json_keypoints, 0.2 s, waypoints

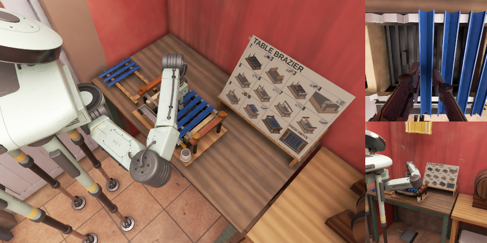R 561 -43 154, 8 2 -100, 27 -96 0, 21. Base. Camera 281 -621 1022, 25 48 -84, 89 -46 0
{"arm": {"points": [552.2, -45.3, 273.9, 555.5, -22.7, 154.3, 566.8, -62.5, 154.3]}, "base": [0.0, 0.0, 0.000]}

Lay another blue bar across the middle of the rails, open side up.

{"arm": {"points": [552.5, -45.1, 270.6, 554.5, -17.9, 151.0, 568.5, -67.6, 151.0]}, "base": [0.1, 0.4, 0.000]}
